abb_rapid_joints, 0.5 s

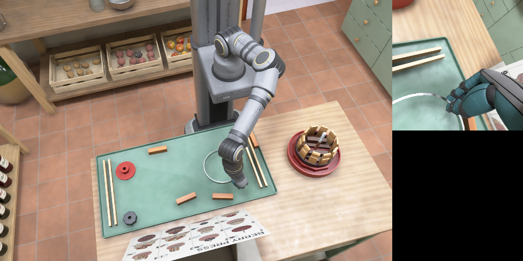R joints -20 66 -63 77 72 67 -73, 543 -121 65, -38 -15 -91, 85 34 -40, 0, tips 12 31 105, 20 42 105, 5 43 106. Torso joints 586. Base. Camera 942 -305 1128, -51 8 -85, 24 97 -5
MoveAbsJ [-20.1,65.9,-63.1,77.3,72.3,67.4,-72.7], vmax, fine, tool0;
g_MoveTo 0.0;
Set_thumb [12.5,30.8,105.1];
Set_index [20.4,41.5,105.3];
Set_middle [5.0,43.1,105.6];
Set_torso [586.2];
Set_base [0.0,0.0,0.0];

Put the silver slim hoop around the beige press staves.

MoveAbsJ [-31.5,62.7,-68.9,78.1,66.8,69.9,-52.2], vmax, fine, tool0;
g_MoveTo 0.5;
Set_thumb [15.0,47.8,99.0];
Set_index [18.6,36.1,103.2];
Set_middle [4.5,36.3,101.5];
